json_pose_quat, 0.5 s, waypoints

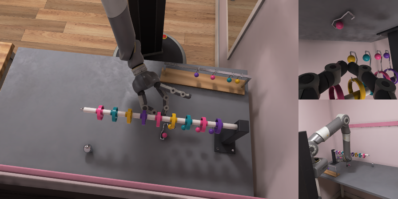R 674 -88 927, 86 28 -42, -24 96 15, 0, tips 0 -13 176, 30 124 157, 0 8 179, -30 124 157. Base. Camera 957 -191 1784, -37 7 -92, 20 98 0
{"arm": {"position": [0.674, -0.088, 0.927], "rotation": [0.522, -0.064, 0.841, 0.127], "gripper": 0.000, "thumb": [0.000, -0.013, 0.176], "index": [0.030, 0.124, 0.157], "middle": [0.000, 0.008, 0.179], "ring": [-0.030, 0.124, 0.157]}, "base": [0.000, 0.000, 0.000]}

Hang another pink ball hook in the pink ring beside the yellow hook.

{"arm": {"position": [0.647, -0.175, 0.924], "rotation": [0.515, 0.050, 0.829, 0.211], "gripper": 0.036, "thumb": [0.000, -0.031, 0.176], "index": [0.030, 0.125, 0.157], "middle": [0.000, 0.029, 0.178], "ring": [-0.030, 0.125, 0.157]}}
